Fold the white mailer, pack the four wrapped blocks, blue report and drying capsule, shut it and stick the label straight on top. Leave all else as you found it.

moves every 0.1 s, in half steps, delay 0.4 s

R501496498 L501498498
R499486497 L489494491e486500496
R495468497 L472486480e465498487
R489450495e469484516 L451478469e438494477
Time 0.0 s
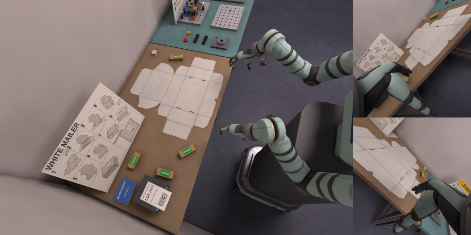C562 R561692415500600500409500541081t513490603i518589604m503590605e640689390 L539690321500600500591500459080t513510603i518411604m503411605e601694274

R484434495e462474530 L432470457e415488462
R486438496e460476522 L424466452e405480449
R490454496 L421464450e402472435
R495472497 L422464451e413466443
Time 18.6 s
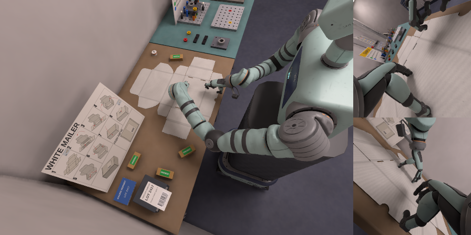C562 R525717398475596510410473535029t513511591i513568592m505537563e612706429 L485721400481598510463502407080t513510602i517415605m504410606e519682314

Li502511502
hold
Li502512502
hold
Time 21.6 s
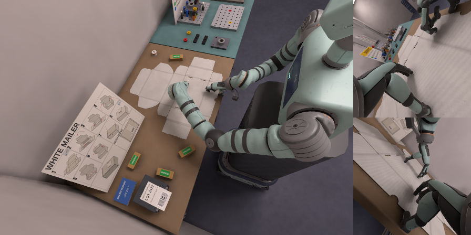C562 R527724397483598507408481535030t512510591i513568592m505537563e613706430 L485721400481598510464502407080t513510602i518415605m504410606e519682314

R491498506
R491494506
R492492505t501503499
R491490504501502503500
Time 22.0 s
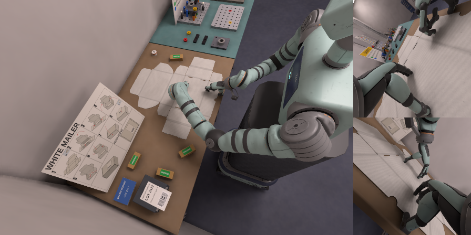C562 R527724397483598507408481535032t512508591i513568592m505537563e612705430 L485721400481598510464502407080t512510602i517415605m504410606e519682314

R491488504t501504499
R491488504501500503500 Lt503497500
R490486505501500506500t501504498
R490486505501500506500
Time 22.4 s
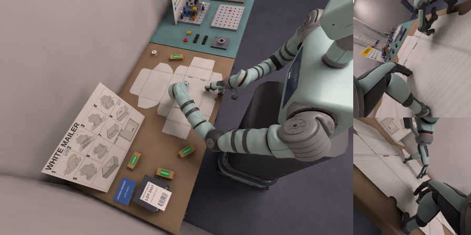C562 R526723398482598507408481535032t512508591i513568592m505537563e612705429 L485721400481598510464502407080t512510602i517415605m504410606e519682314

R490486505502500504500t501505498
R488484504502500504500 Lt504496501i503512502
R488482504501500506500t500505497
R487482506503502507500 Lt505496501
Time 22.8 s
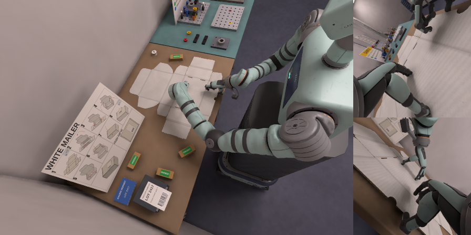C562 R526720398479597508409477535031t513509592i513568592m505537563e613705430 L485722400481598510464502407080t511510602i516415605m504410606e519682314

Rt500499500 Li503512503
Rt500496501
hold
L499526497t504496501i503512502
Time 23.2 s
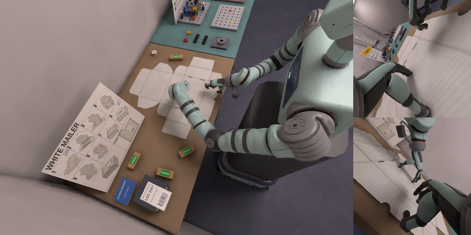C562 R525717398475596510410474534026t513513590i513568592m505537563e612705430 L485722400481598510464502407080t512510602i517415605m504410606e519682314

hold
hold
hold
R496500502
